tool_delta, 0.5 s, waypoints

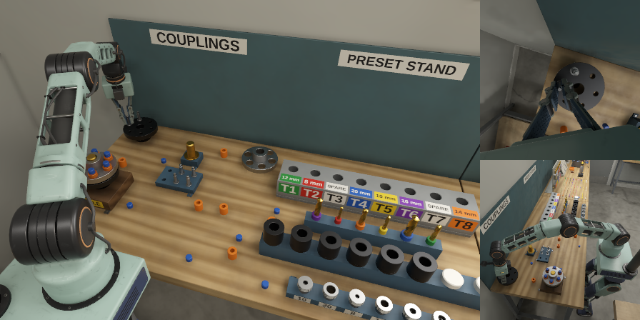R -434 714 1066, -4 99 14, 96 0 26, 10. Base. Camera 797, 0 66 75, 100 1 0

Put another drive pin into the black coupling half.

R500500501500500500513 B500500500
